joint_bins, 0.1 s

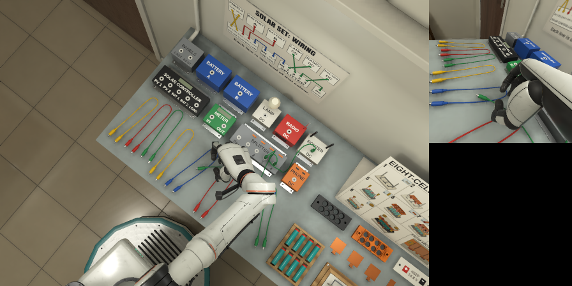R joints 4 30 96 30 72 -99, 605 140 41, -31 21 -93, 57 82 -1, 10, tips 24 45 155, 25 89 157, 9 62 105, -14 57 94, -31 55 84. Torso joints 431. Base. Camera 496 43 1404, 12 11 -99, 71 -70 1

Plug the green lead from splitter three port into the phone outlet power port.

127 126 133 131 125 127 18 128 128 128 128 128 128 128 128 128 128 128 128 128 128 128 128 128 128 128
